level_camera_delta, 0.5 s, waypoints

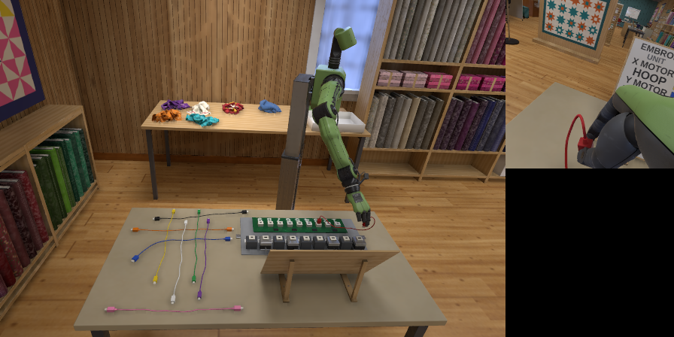R 532 795 1043, 32 94 -7, 6 -10 -99, 1, tips 16 36 125, 16 59 126, 7 45 63, -10 43 56. Base. Camera 1801, 3 47 88, 100 -6 0

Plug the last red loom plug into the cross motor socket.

R489524511517499465499t500513496i502486495m500500500r500500500 B500500500
